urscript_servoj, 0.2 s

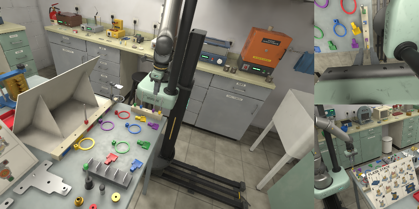R joints -87 1 14 138 -1 41 102, -20 305 168, 0 1 -100, 0 -100 -1, 18. Torso joints 568. Base. Camera -189 986 591, 18 -79 -58, -94 -32 14
servoj([-1.5207, 0.0179, 0.2466, 2.4081, -0.0102, 0.7110, 1.7733])
rq_move(213)
set_torso([0.568])
set_base([0.000, 0.000, 0.0000])

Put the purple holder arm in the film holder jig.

servoj([-1.5197, 0.0193, 0.2463, 2.4083, -0.0077, 0.7099, 1.7706])
